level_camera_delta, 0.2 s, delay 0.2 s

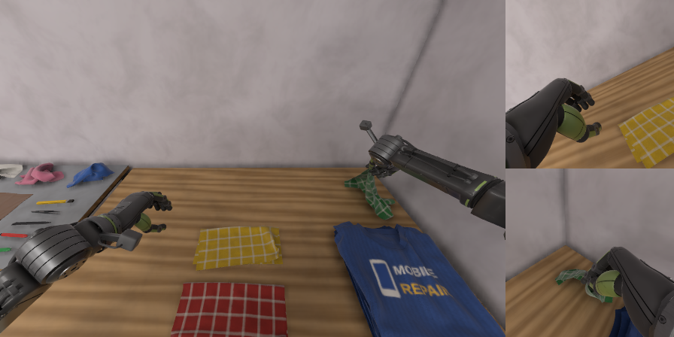R 430 416 578, -8 88 47, 94 -9 32, 0, tips 13 55 121, 22 48 125, 2 52 127, -13 47 122, -28 49 109. L -232 399 334, 25 88 41, -1 42 -91, 34, tips 15 -22 124, 21 -71 126, 4 -71 125, -13 -72 122, -28 -74 109. Base. Head 0 36. Camera 1405, 0 59 81, 100 0 0

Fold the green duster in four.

R462448499494477483501t507529482i496479489m502486491r500501500l500501500 L500498502500502493499t500500500i500499500m500499500r500500499l500500500 B500500500 E500501
